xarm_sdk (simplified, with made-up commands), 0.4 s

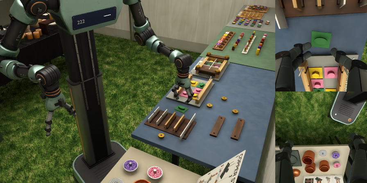R 269 -310 192, 0 0 -100, -38 92 0, 126, tips 0 -75 146, 12 74 147, -12 74 147. L 375 350 67, 3 1 -100, -97 -25 -4, 44, tips 0 31 145, 12 -30 146, -12 -30 146. Base. Camera 1141 -540 881, -67 50 -55, 62 78 -4
right.set_servo_cartesian([269.5, -309.9, 191.9, 179.8, -0.1, -157.5])
right.set_gripper_position(850)
right.move_thumb(0.0, -74.9, 145.6)
right.move_index(11.5, 73.7, 146.7)
right.move_middle(-11.5, 73.7, 146.7)
left.set_servo_cartesian([375.1, 349.6, 67.3, -177.9, 0.2, -75.6])
left.set_gripper_position(296)
left.move_thumb(0.0, 30.8, 144.9)
left.move_index(11.5, -30.0, 146.4)
left.move_middle(-11.5, -30.5, 146.4)
base.move(0.0, 0.0, 0.0)

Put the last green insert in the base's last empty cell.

right.set_servo_cartesian([269.5, -309.6, 191.9, 179.7, 0.0, -157.5])
right.move_middle(-11.5, 73.6, 146.8)
left.set_servo_cartesian([376.9, 341.7, 50.1, -178.0, -0.1, -80.0])
left.set_gripper_position(299)
left.move_thumb(0.0, 30.5, 144.8)
left.move_index(11.5, -30.0, 146.1)
left.move_middle(-11.5, -30.6, 146.4)
base.move(0.0, -0.1, 0.0)
